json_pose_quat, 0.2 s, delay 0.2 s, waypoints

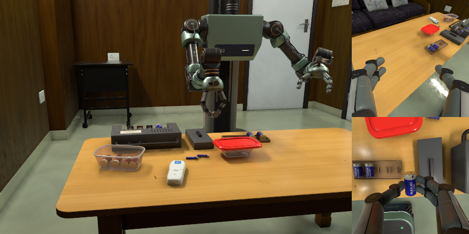R 593 -234 118, 24 1 -97, -3 -100 -2, 18, tips 0 -18 144, 12 18 146, -12 17 146. L 541 237 203, 63 -53 -56, -64 -76 0, 106, tips 0 62 145, 12 -61 147, -12 -61 147. Base. Camera 1843 -576 420, -96 14 -24, 14 99 0
{"right": {"position": [0.593, -0.234, 0.118], "rotation": [0.008, -0.992, 0.017, -0.121], "gripper": 0.018, "thumb": [0.000, -0.018, 0.144], "index": [0.012, 0.018, 0.146], "middle": [-0.012, 0.017, 0.146]}, "left": {"position": [0.541, 0.237, 0.203], "rotation": [0.160, 0.830, -0.303, 0.440], "gripper": 0.106, "thumb": [0.000, 0.062, 0.145], "index": [0.012, -0.061, 0.147], "middle": [-0.012, -0.061, 0.147]}, "base": [0.000, 0.000, 0.000]}

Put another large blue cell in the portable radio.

{"right": {"position": [0.585, -0.290, 0.125], "rotation": [0.008, -0.995, 0.020, -0.098], "gripper": 0.003, "thumb": [0.000, 0.005, 0.133], "index": [0.012, -0.002, 0.138], "middle": [-0.012, -0.002, 0.138]}, "left": {"index": [0.012, -0.061, 0.146]}, "base": [-0.001, 0.001, 0.000]}
